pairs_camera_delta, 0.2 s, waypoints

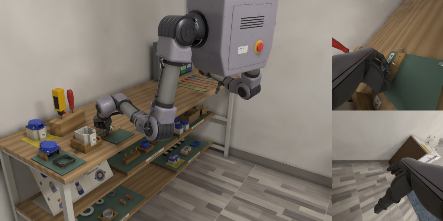R 365 -116 1784, -1 90 43, 99 -5 13, 96, tips 15 -12 123, 26 105 124, 5 106 125, -16 106 122, -40 102 103. L -291 109 1444, -1 89 45, 39 42 -82, 0, tips 15 -35 108, 22 -55 109, 5 -44 72, -11 -40 64, -27 -38 58. Base. Camera 1455, 1 -92 -39

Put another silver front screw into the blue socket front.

L: position x=+0 y=+0 z=+0 rotation rx=+0.0 ry=-0.2 rz=-0.2 thumb thumb_x=+1 thumb_y=-2 thumb_z=-1 index index_x=+0 index_y=+1 index_z=+0 middle middle_x=+0 middle_y=+0 middle_z=+0 ring ring_x=+0 ring_y=-1 ring_z=-1 little little_x=+0 little_y=+0 little_z=+0 | base forward=+0 left=+0 turn_left=+0.0
